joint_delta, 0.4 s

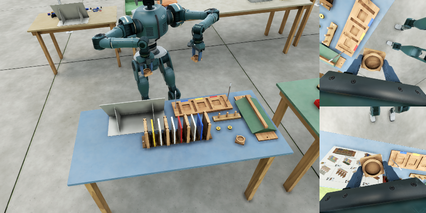R joints 105 55 -97 107 -80 93 -131, 440 -251 346, 0 0 -100, -3 100 0, 57. L joints 100 33 -91 94 -82 94 -27, 480 129 346, 0 0 -100, -100 -3 0, 57. Torso joints 491. Base. Camera 1590 -721 1203, -65 31 -69, 48 88 -5

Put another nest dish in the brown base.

R500500500500500500500490 L500500500500500500500490 B539564457
